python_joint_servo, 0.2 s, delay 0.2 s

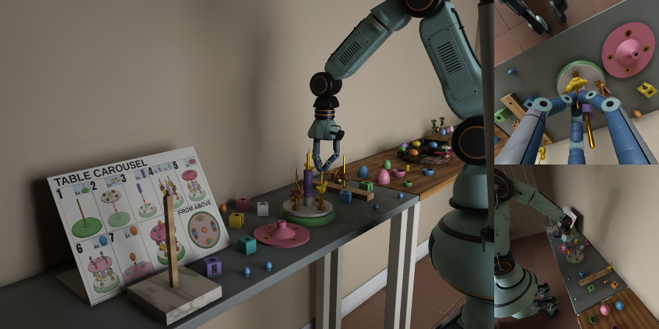R joints 5 11 117 3 43 -30, 399 -29 976, 1 2 -100, 93 38 2, 1, tips 0 -7 146, 8 5 147, -7 4 147. Torso joints 265. Base. Camera -99 1247 1354, 50 -83 -26, -86 -51 -2
arm.servo_j([0.088, 0.189, 2.045, 0.057, 0.750, -0.516])
arm.gripper.move(0.001)
arm.move_thumb(0.000, -0.007, 0.146)
arm.move_index(0.008, 0.005, 0.147)
arm.move_middle(-0.007, 0.004, 0.147)
torso.move(0.265)
base.move(0.000, 0.000, 0.000)

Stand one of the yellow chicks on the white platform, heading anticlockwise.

arm.servo_j([0.088, 0.199, 2.050, 0.058, 0.735, -0.517])
arm.gripper.move(0.000)
arm.move_thumb(0.000, 0.002, 0.141)
arm.move_index(-0.006, -0.001, 0.139)
arm.move_middle(0.006, -0.001, 0.139)
